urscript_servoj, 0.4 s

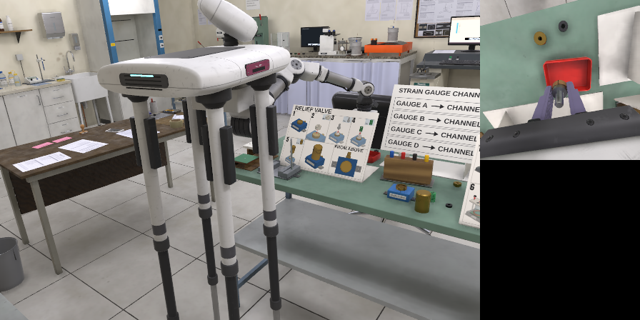R joints 3 119 132 70 44 68 -47, 797 -295 114, 0 0 -100, -8 -100 0, 25. Torso joints 672. Base. Camera -995 -805 696, 77 53 -35, 54 -84 -7
servoj([0.0488, 2.0837, 2.3048, 1.2136, 0.7743, 1.1853, -0.8182])
rq_move(196)
set_torso([0.672])
set_base([0.000, 0.000, 0.0000])

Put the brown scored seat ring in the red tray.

servoj([0.0265, 1.9993, 2.2441, 1.2170, 0.8897, 1.1826, -0.8695])
rq_move(217)
set_torso([0.673])
